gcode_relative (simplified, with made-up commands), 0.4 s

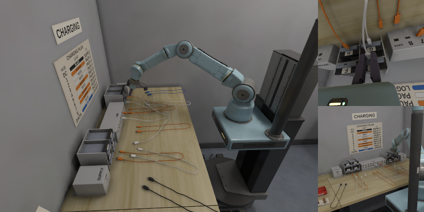R 740 -235 112, 37 0 -93, 0 100 0, 11. Base. Camera 555 872 707, -1 -84 -54, -100 3 -2

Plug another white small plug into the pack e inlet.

G91 G1 X1.7 Y-0.3 Z-0.6 A0.0 B0.0 C0.0 S0.3
